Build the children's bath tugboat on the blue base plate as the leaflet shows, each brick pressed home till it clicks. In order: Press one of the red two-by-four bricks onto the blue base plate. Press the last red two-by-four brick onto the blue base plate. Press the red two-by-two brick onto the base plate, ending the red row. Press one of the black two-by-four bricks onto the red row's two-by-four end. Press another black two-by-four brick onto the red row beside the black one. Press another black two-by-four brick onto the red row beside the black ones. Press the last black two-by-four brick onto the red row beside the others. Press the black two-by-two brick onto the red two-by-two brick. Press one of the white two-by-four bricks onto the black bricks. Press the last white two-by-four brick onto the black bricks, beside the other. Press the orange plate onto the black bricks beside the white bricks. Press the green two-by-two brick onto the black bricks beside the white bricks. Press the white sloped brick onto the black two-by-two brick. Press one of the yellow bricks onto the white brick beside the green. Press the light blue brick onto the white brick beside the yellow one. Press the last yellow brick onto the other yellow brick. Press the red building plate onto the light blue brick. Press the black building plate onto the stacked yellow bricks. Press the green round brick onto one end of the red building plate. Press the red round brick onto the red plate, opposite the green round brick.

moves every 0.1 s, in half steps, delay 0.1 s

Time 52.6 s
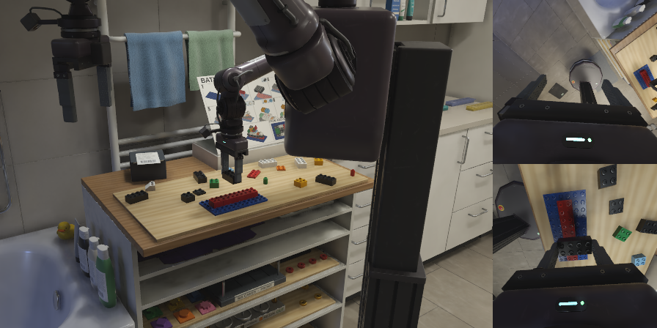C521 R494634578500600500445500583063e553537612 L430553453500600500522500598110e484476399

R551518518
R525516508
R508508501
R503500499
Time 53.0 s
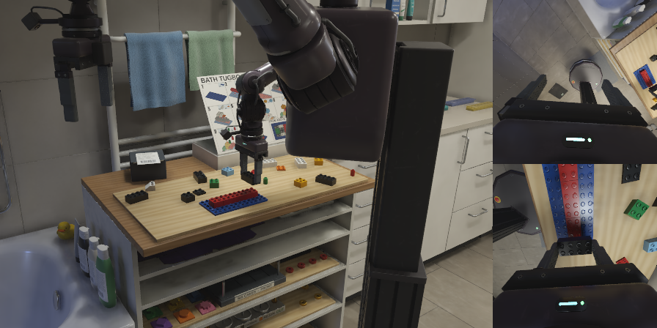C521 R506637582500600500444500583063e564532611 L431553453500600500522500598110e484476399

hold
hold
hold
R503512499
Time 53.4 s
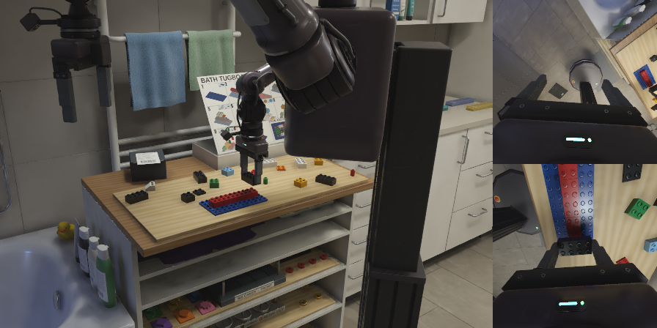C521 R506638583500600500444500583063e565532611 L430553453500600500522500598110e484476399

R503526499
R503526499
R501520498
R503512497
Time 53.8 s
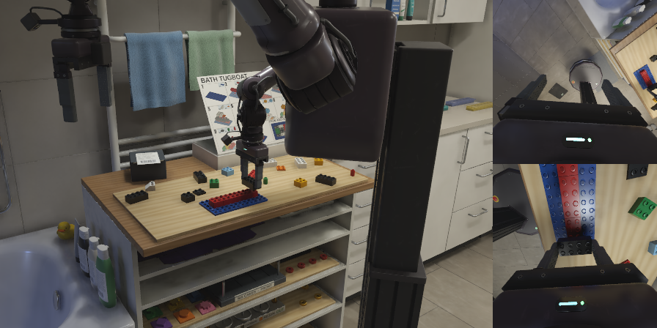C521 R506642583500600500444500583063e563533611 L430553453500600500522500598110e484476399

R503506497
R503502497
R502500496
R499500497
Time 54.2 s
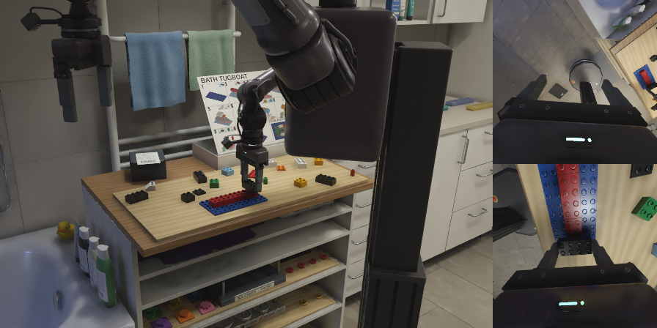C521 R506644583500600500444500583063e562534611 L430553453500600500522500598110e484476399

R496500500
R499500497
R502500494
R500500496
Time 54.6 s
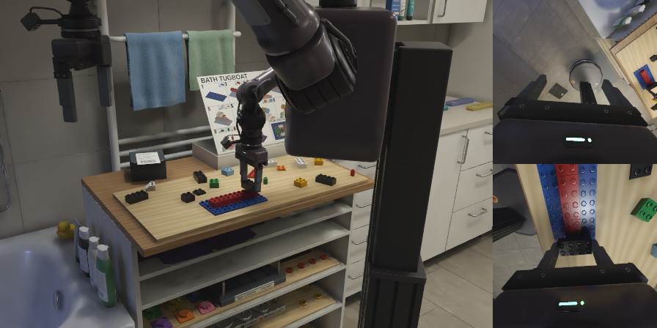C521 R506644583500600500444500583063e562534611 L430553453500600500522500598110e484476399

R498500499
R500504500
R501510498
R503516499
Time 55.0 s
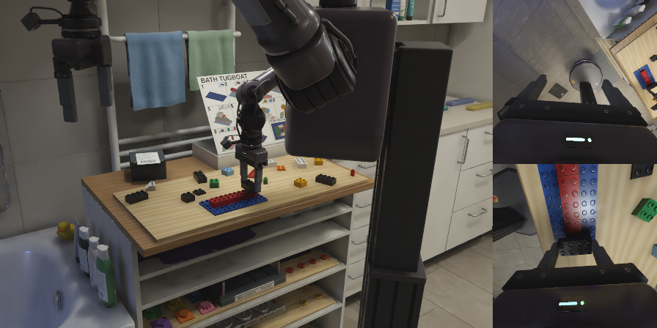C521 R506644583500600500444500583063e561535611 L430553453500600500522500598110e484476399

R504518500
R504508500
R504502500
R504500500
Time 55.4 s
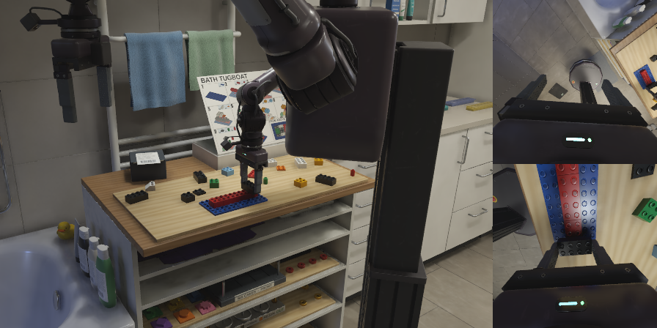C521 R506645582500600500444500583063e561535611 L430553453500600500522500598110e484476399

hold
hold
hold
R503500499500500500516
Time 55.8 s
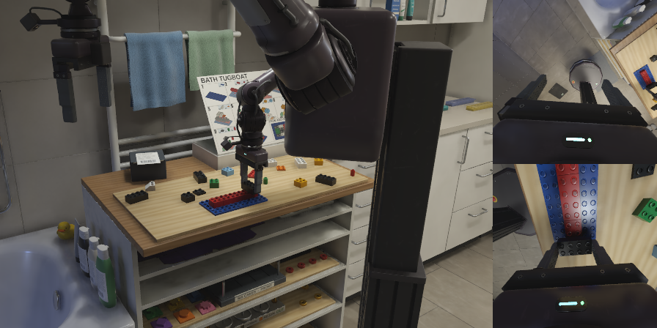C521 R506645583500600500444500583063e562535611 L430553453500600500522500598110e484476399

hold
hold
hold
R501494498
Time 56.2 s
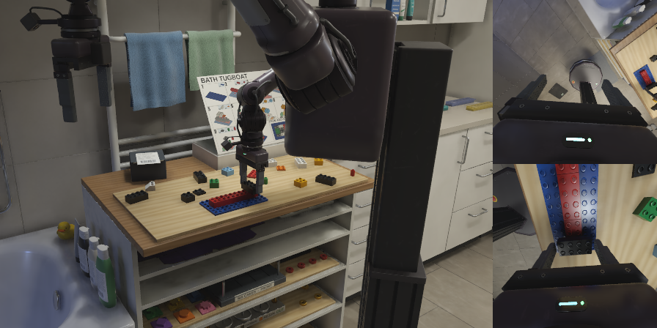C521 R506645583500600500444500583079e562535611 L430553453500600500522500598110e484476399

R501480498
R497466501
R477462518500502500500
R451464538500506500500
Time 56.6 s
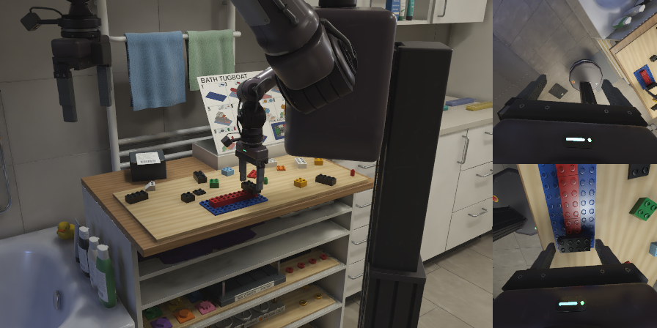C521 R506642583500600500444500583079e563533611 L430553453500600500522500598110e484476399

R433476554500510500500
R423490563500512500500
R420498564500512500500e437514504
R420500564500512500500
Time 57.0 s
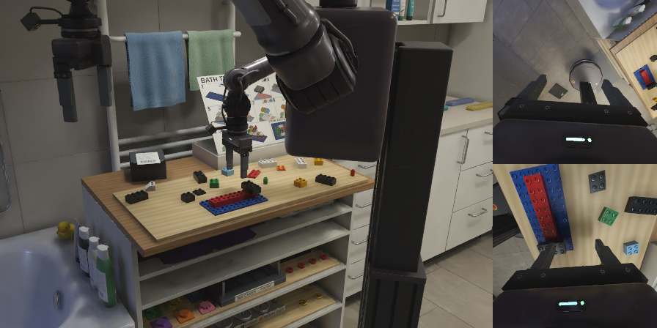C521 R492637594500600500450500586079e557535612 L430553453500600500522500598110e484476399

R420502566502512501500
R423510563502512501500
R426512560502512501500
R433516554502510501500
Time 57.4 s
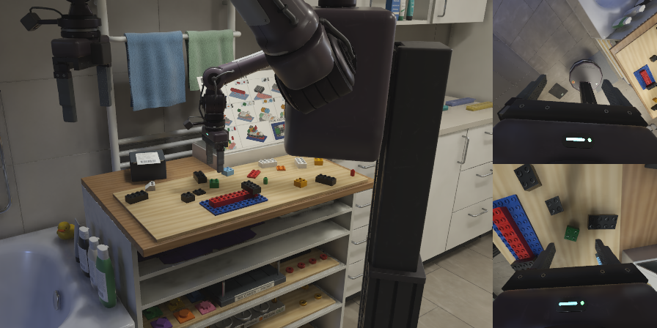C521 R474638609500600500458500591079e542539611 L430553453500600500522500598110e484476399

R453518539502506501500
R473518523502504501500
R490510509
hold
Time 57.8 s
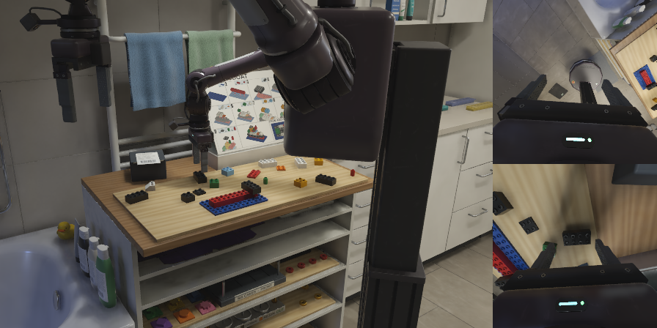C521 R463642618500600500463500593079e530543608 L430553453500600500522500598110e484476399

hold
R503498499
R501500498
R501516498
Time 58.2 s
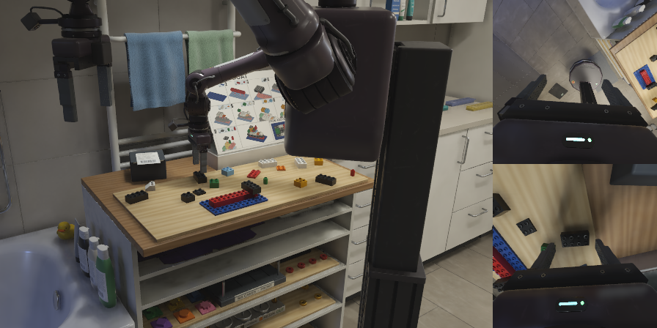C521 R463643619500600500463500593079e530543608 L430553453500600500522500598110e484476399

R503530499
R503536499500502500500
R503534499
R502520496
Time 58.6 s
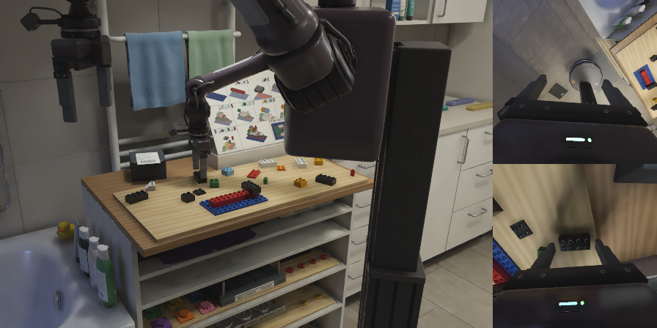C521 R463648619500600500464500593079e528545607 L430553453500600500522500598110e484476399

hold
hold
R503498499
R503498499500500500460
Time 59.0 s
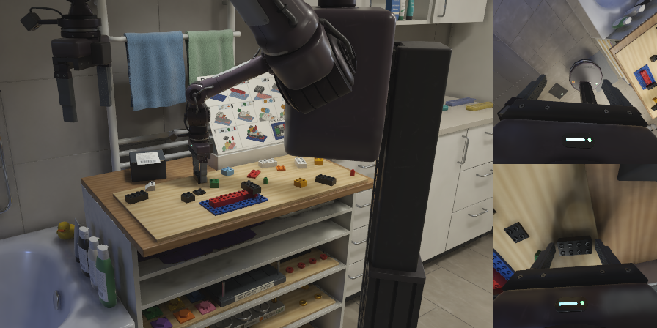C521 R463651619500600500464500593079e527546606 L430553453500600500522500598110e484476399

R503498499500500500460
R502498496500500500460
hold
R502496496500500500460
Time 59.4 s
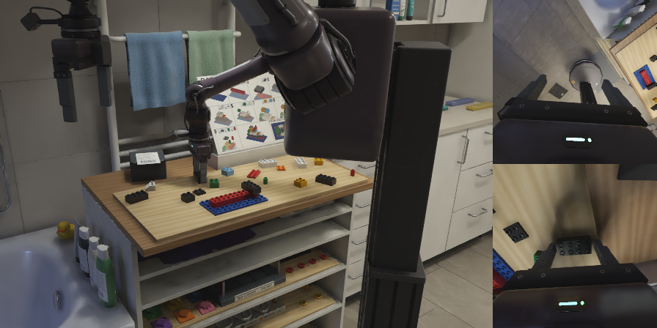C521 R463652619500600500464500593067e527547606 L430553453500600500522500598110e484476399

R501496498500500500460
R501494498500500500490
R503482497502500501490
R505464493502498501490
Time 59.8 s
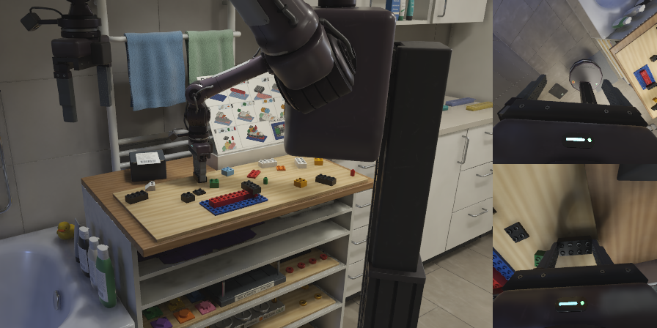C521 R463651619500600500464500593063e527546606 L430553453500600500522500598110e484476399

R520446478500496500500
R538438457498492499500e540468517
R554446440500490500500e556470517
R565460425500490500500e557478514
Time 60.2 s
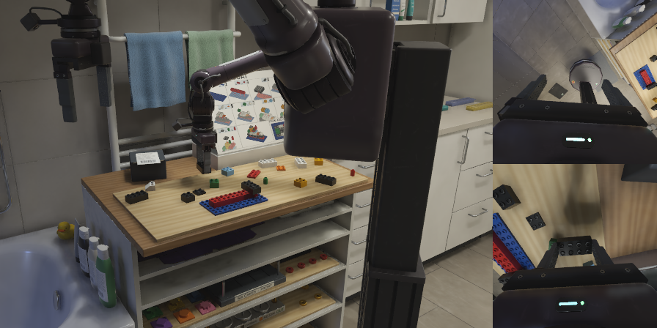C521 R468640613500600500460500592063e535541609 L430553453500600500522500598110e484476399

R570472419498488499500
R570482419498486499500
R570490419500488500500
R572496420500488500500
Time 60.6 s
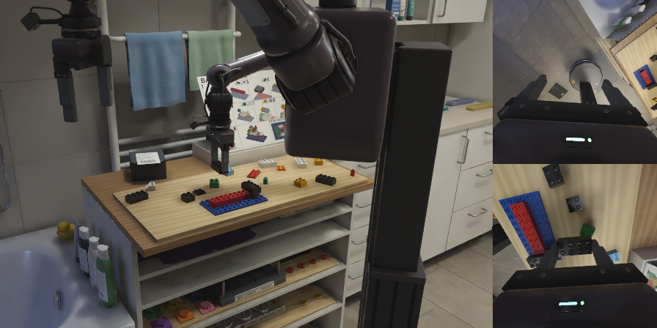C521 R483634596499600500452499587063e548537612 L430553453500600500522500598110e484476399

R568502423498488499500
R561508428498490499500
R544514447501494498500
R527518468501496498500
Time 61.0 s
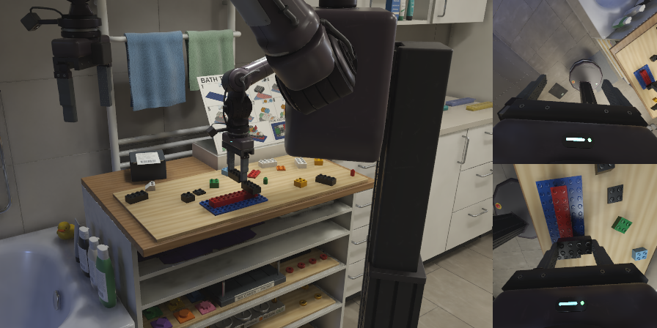C521 R497635580500600500445500583063e556536612 L430553453500600500522500598110e484476399

R513512486
hold
hold
hold
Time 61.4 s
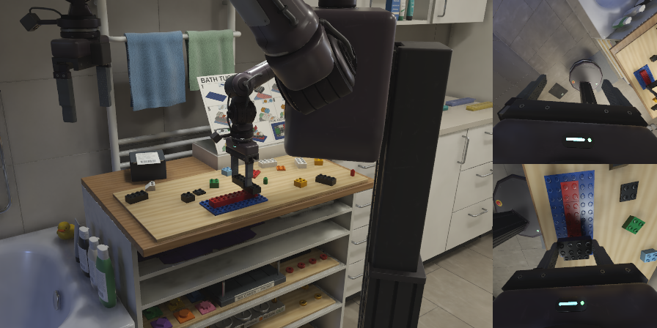C521 R499638578500600500444500583063e556536612 L430553453500600500522500598110e484476399

R503512499
R503526499
R504526500
R506518501
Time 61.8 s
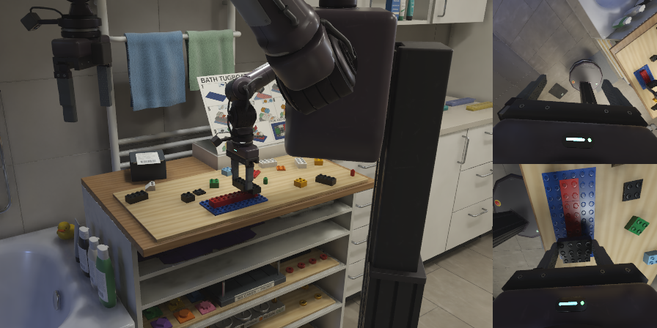C521 R499641578500600500444500583063e555537612 L430553453500600500522500598110e484476399

R506512501
R504508500
R505504498
R504502495
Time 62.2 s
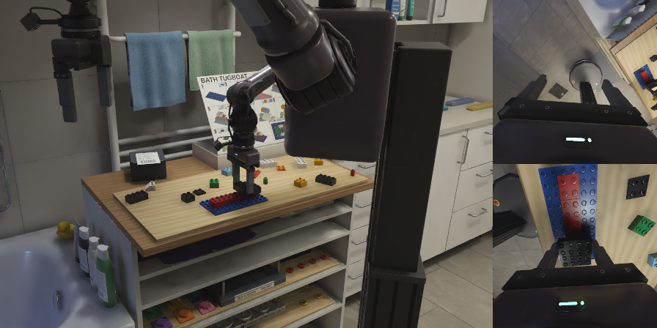C521 R500644578500600500444500583063e555538612 L430553453500600500522500598110e484476399

R501500498
R498500499
R499500497
R501500494
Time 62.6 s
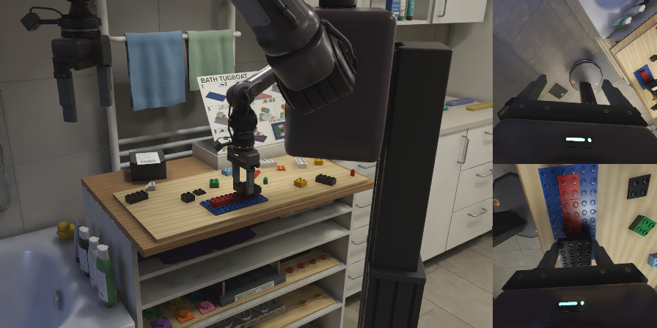C521 R500644578501600500444500583063e555538612 L430553453500600500522500598110e484476399

R498500495
R496500498
R496504498
R499510497
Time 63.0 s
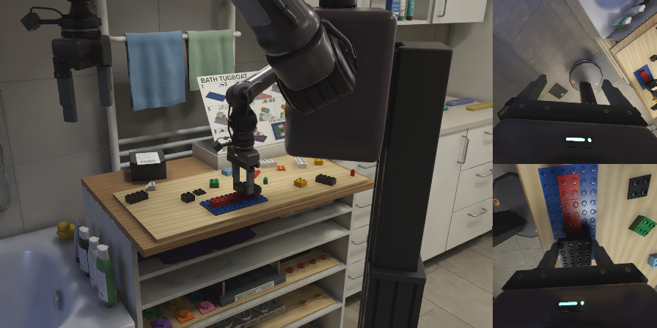C521 R500644578501600500444500583063e554538612 L430553453500600500522500598110e484476399

R501516498
R502518501
R502508501
R502502501
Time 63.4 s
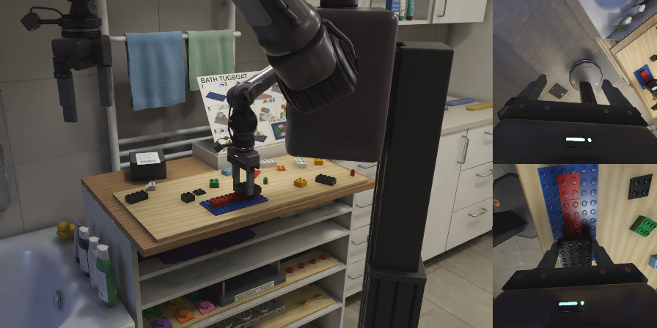C521 R500645578500600500444500583063e554538612 L430553453500600500522500598110e484476399

R501500498
hold
hold
hold
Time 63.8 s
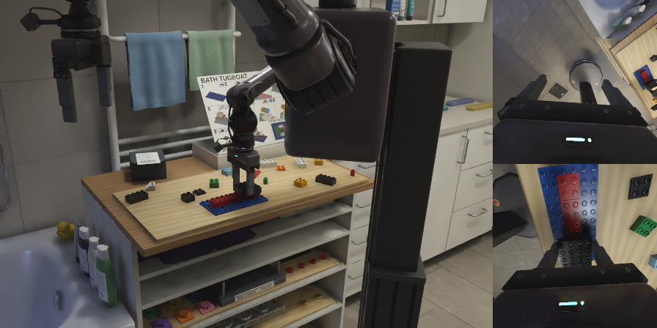C521 R500645578500600500444500583063e554538612 L430553453500600500522500598110e484476399

R500500500499500502516
hold
hold
hold
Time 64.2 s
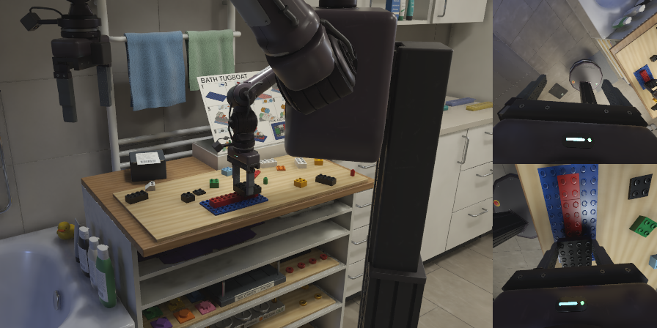C521 R500645578500600500444500583063e555538612 L430553453500600500522500598110e484476399

hold
hold
R503494497
R503480497
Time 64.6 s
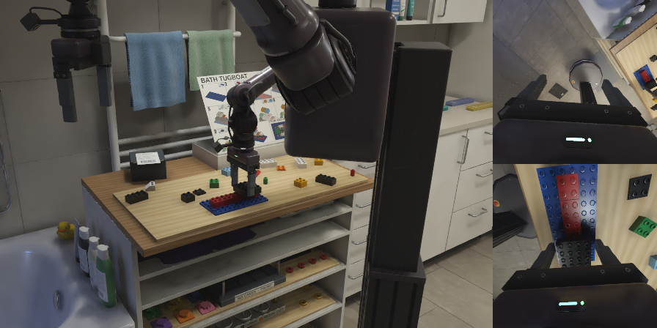C521 R500645578500600500444500583079e555538612 L430553453500600500522500598110e484476399

R506466501
R529460513500498500500
R558460527501494498500
R579470538500490500500
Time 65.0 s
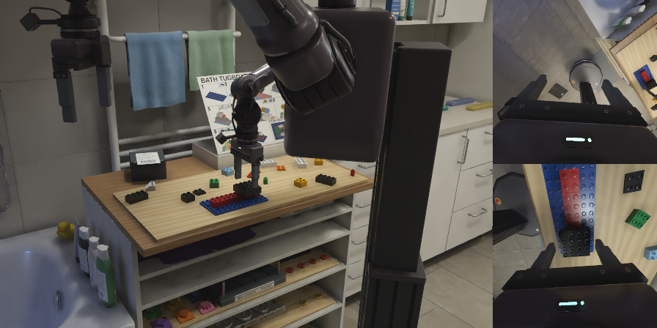C521 R504638581500600500443500582079e560535611 L430553453500600500522500598110e484476399

R591484546500488500500
R598494546500488500500e593456466
R595496547500488500500e587458459
R593500547500486500500e578460455
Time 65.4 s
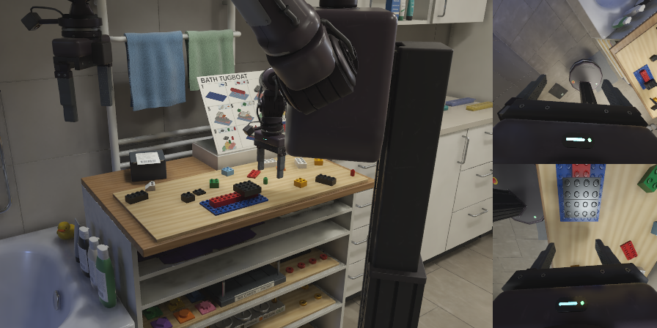C521 R524635591500600500436500577079e581524606 L430553453500600500522500598110e484476399

R595502547500486500500e565458454
R593504547500486500500
R595506547500486500500
R595510547502488501500
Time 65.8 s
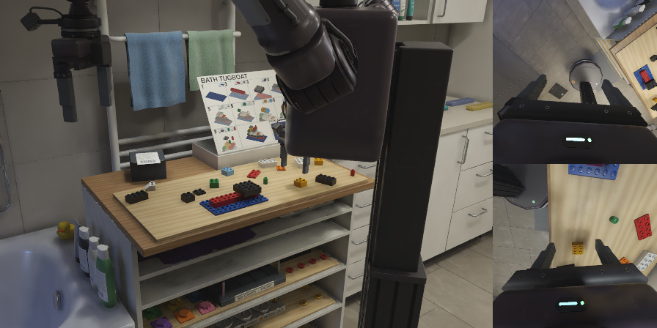C521 R544636601500600499428500569079e596515596 L430553453500600500522500598110e484476399

R593512547502488501500
R590514543500488500500e515484480
R581516539500490500500e513494486
R557520529500492500500
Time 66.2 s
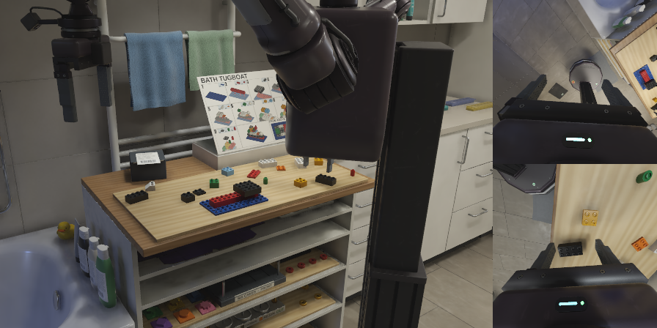C521 R564639612500600500422500563079e601509589 L430553453500600500522500598110e484476399

R537518516
R517510505500498500500
hold
hold
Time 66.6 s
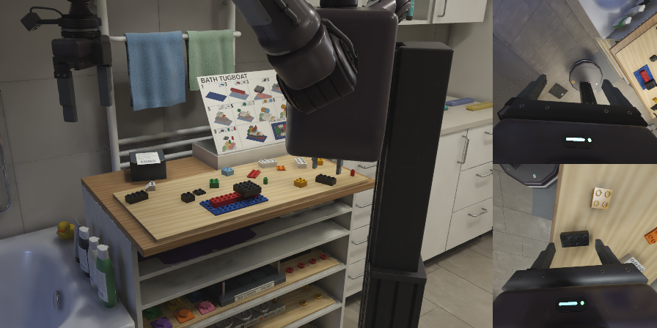C521 R571643615500600499420500560079e601509589 L430553453500600500522500598110e484476399

hold
hold
hold
R503516499
R501534498
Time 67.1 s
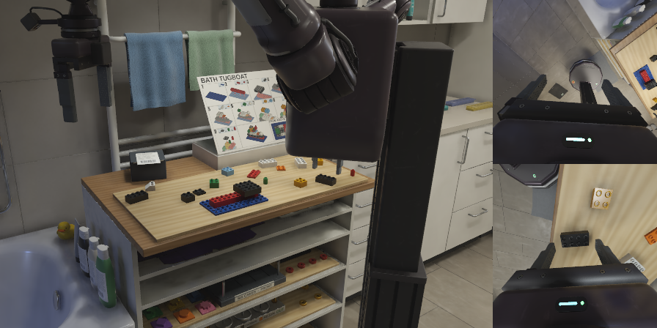C521 R571643615500600499420500560079e601509589 L430553453500600500522500598110e484476399

R500538500
R503534499
R502520496
R502506496502500501500
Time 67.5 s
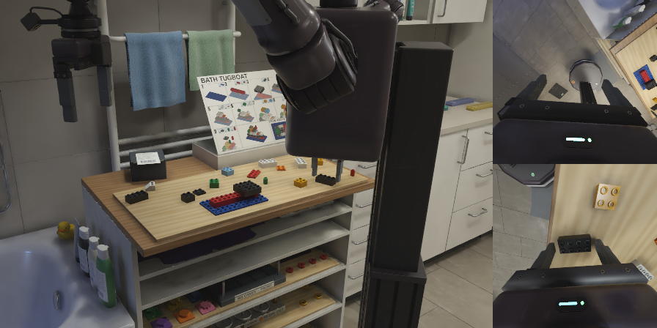C521 R571651615500600499420500560079e598514594 L430553453500600500522500598110e484476399

R502498496
hold
hold
hold
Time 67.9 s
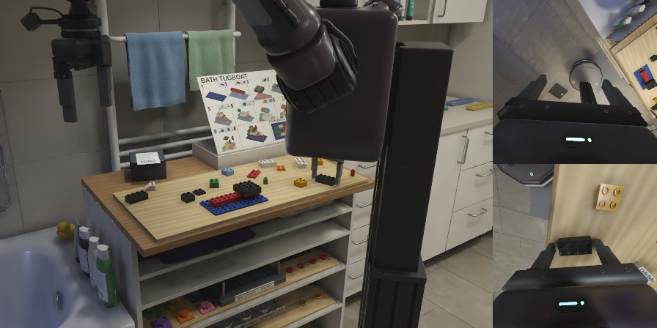C521 R571651615500600500420500560079e598514594 L430553453500600500522500598110e484476399

R501500498500500500460
R501498498500500500460
R501498498500500500460
hold
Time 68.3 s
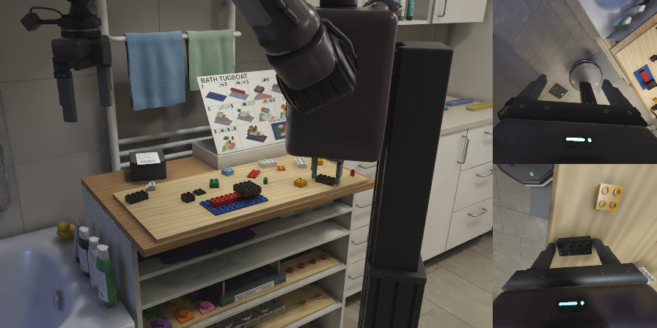C521 R571651615500600500420500560079e597514594 L430553453500600500522500598110e484476399

R503498497500500500460
R503498499500500500490
R501490498500500500490
R499474497500500500490
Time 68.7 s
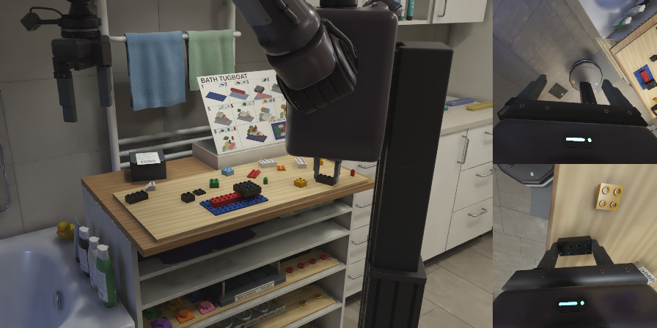C521 R571651615500600500420500560063e597514594 L430553453500600500522500598110e484476399

R486460487500502500500e518482479
R461450474500506500500
R437452464502508501500
R423462456500508500500
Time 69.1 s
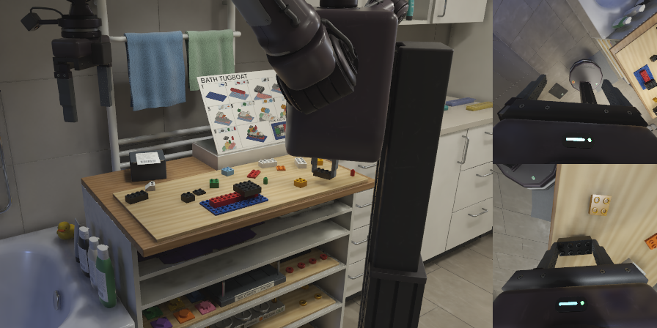C521 R566644613500600500421500562063e600511590 L430553453500600500522500598110e484476399

R415472450500510500500
R412478451500510500500
R412482451500510500500e471534533
R411484449500512500500e464542539
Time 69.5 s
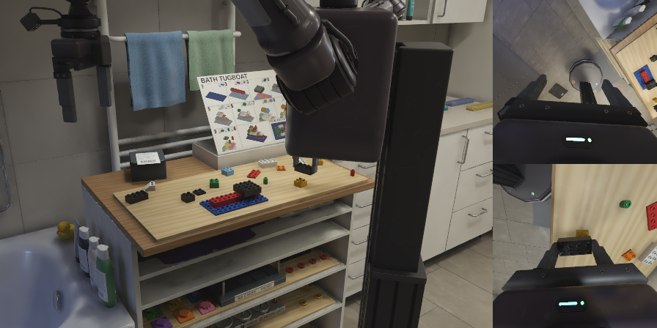C521 R548637603500600500426500567063e598512593 L430553453500600500522500598110e484476399

R411486449500512500500
R412490447500512500500
R410494446500512500500
R409494448500512500500
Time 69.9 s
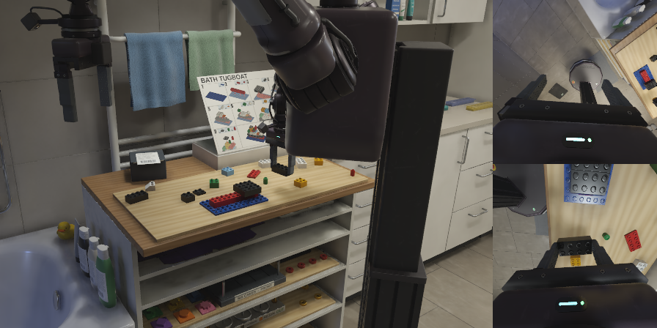C521 R528634592500600500432500574063e588521602 L430553453500600500522500598110e484476399

R408496450500510500500
R411498449500510500500
R413502449500510500500
R418506452500510500500
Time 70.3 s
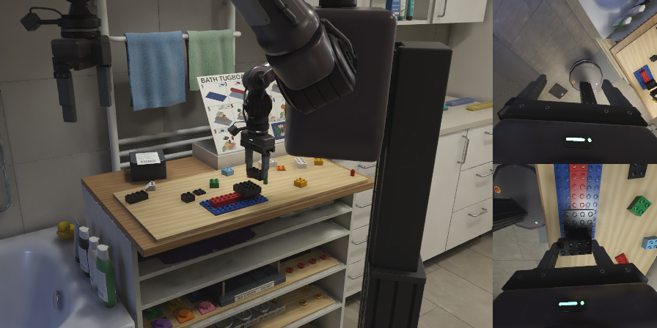C521 R510634583500600500438500578063e567531610 L430553453500600500522500598110e484476399

R434512461500508500500
R459518474
R482516486499502502500
R496506494
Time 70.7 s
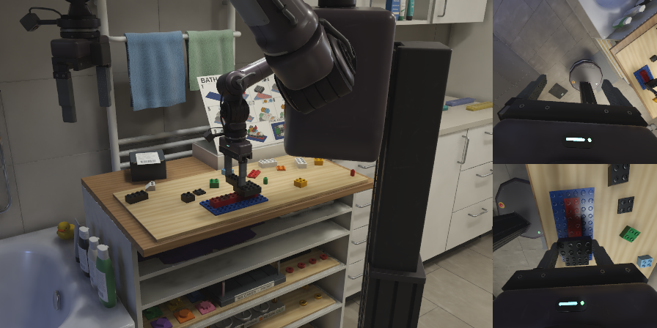C521 R493637574501600500443500582063e549538612 L430553453500600500522500598110e484476399

hold
hold
hold
R502512501
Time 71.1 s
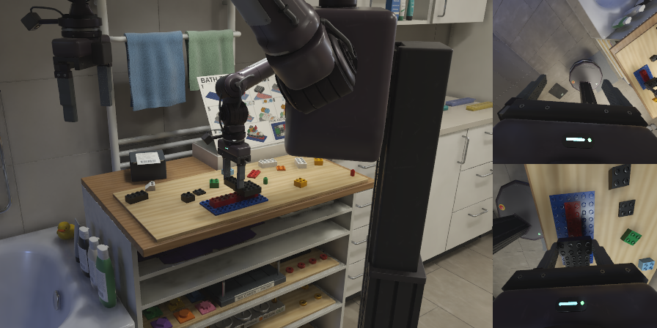C521 R493638573500600500443500582063e549539611 L430553453500600500522500598110e484476399

R504524502
R504526500
R506520501
R506512501
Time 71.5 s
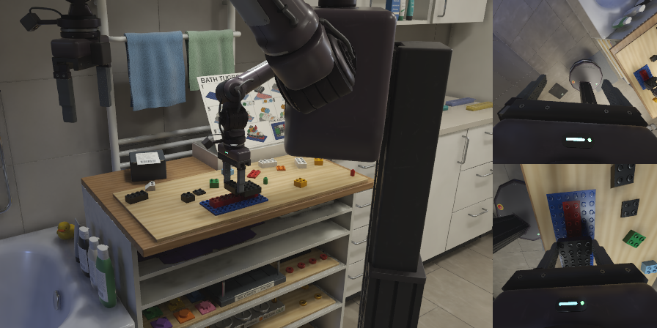C521 R493642573500600500443500582063e548540611 L430553453500600500522500598110e484476399

R506508501502502501500
hold
R503502497
R501500498
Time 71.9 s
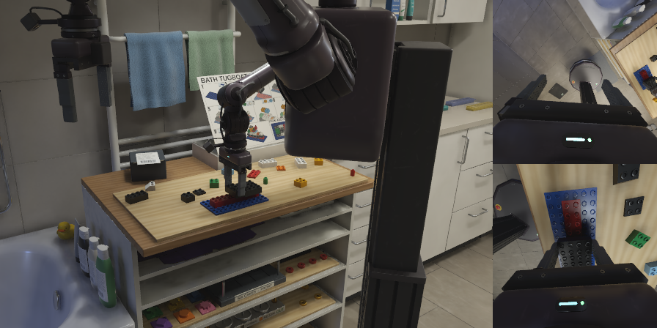C521 R493644574500600500444500583063e548541611 L430553453500600500522500598110e484476399

R498498499
R499498497
R501498494
R500498496
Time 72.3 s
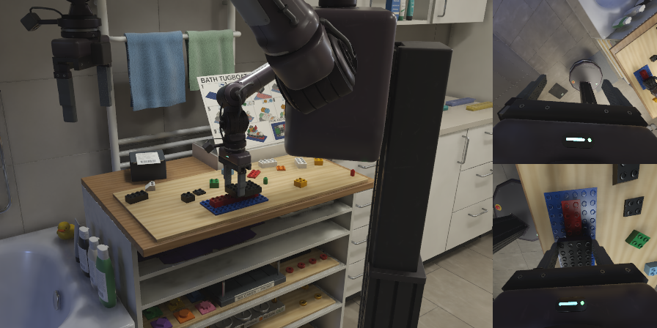C521 R493644574500600500444500583063e548541611 L430553453500600500522500598110e484476399

R498500499
R497504501
R500510500
R502516501
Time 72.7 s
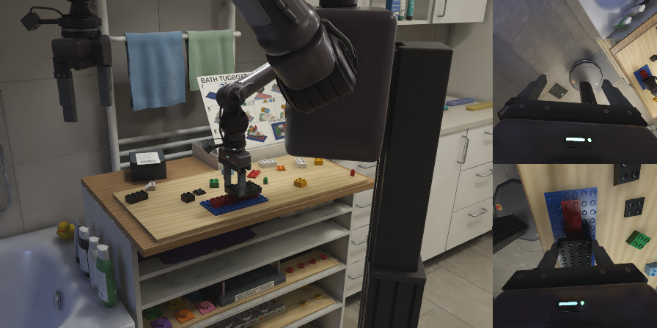C521 R493644573500600500444500583063e547541611 L430553453500600500522500598110e484476399

R504518502e492502499
R504508502e494498499
R504500502
hold
